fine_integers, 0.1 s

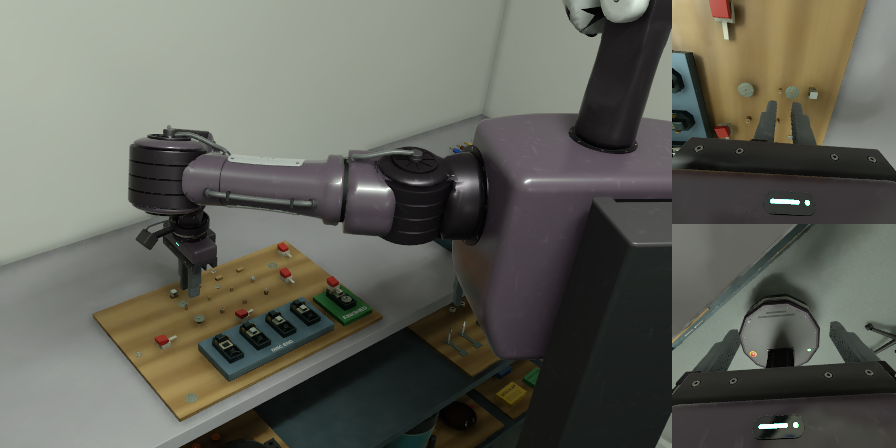R 370 -58 41, 0 0 -100, 0 -100 0, 110. L 410 508 54, 3 2 -100, 85 52 4, 17. Base. Camera -682 472 888, 83 -17 -53, -15 -99 8
36979,-5811,4126,31398,-1,-23,11000,41001,50797,5409,15264,27235,466,1735,0,0,0

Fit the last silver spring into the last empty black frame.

36982,-5810,4114,31411,-2,-12,11000,43237,53190,4731,15279,27386,158,1735,7,-3,-3
